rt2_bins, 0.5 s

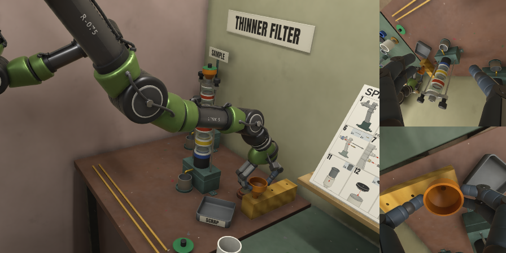R 672 -248 101, 0 0 -100, -97 25 0, 51, tips 0 -34 132, 12 34 134, -12 34 134. L 445 100 288, 22 -40 -89, 47 84 -26, 90, tips 0 54 146, 12 -53 147, -12 -53 147. Base. Camera -16 -846 695, 52 74 -42, 83 -55 5

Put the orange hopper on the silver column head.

0 131 158 209 128 128 128 183 128 128 128 128 128 128 128 128 128 128 128 128 128 128 128 74 128 128 128 128 128 128 128 128 128 128 128 128
